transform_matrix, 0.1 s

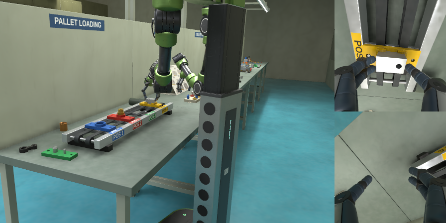R 401 -436 167, 0 0 -100, 21 98 0, 80, tips 0 -49 145, 12 48 147, -12 48 147. L 504 -176 126, 2 -9 -100, 97 26 -1, 64, tips 0 42 145, 12 -39 146, -12 -39 146. Base. Camera -764 1326 525, 58 -78 -24, -80 -61 3
right matrix: -0.978 0.209 0.003 0.401 0.209 0.978 -0.003 -0.436 -0.003 -0.003 -1.000 0.167; gripper: 0.080; thumb: 0.000 -0.049 0.145; index: 0.012 0.048 0.147; middle: -0.012 0.048 0.147
left matrix: -0.260 0.966 0.016 0.504 0.961 0.260 -0.091 -0.176 -0.092 -0.008 -0.996 0.126; gripper: 0.064; thumb: 0.000 0.042 0.145; index: 0.012 -0.039 0.146; middle: -0.012 -0.039 0.146
base: 0.000 0.000 0.000

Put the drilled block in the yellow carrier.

right matrix: -0.978 0.209 0.002 0.401 0.209 0.978 -0.005 -0.436 -0.003 -0.004 -1.000 0.167; thumb: 0.000 -0.050 0.145
left matrix: -0.286 0.958 0.009 0.507 0.954 0.286 -0.088 -0.163 -0.087 -0.017 -0.996 0.144; gripper: 0.076; thumb: 0.000 0.048 0.145; index: 0.012 -0.046 0.146; middle: -0.012 -0.046 0.146
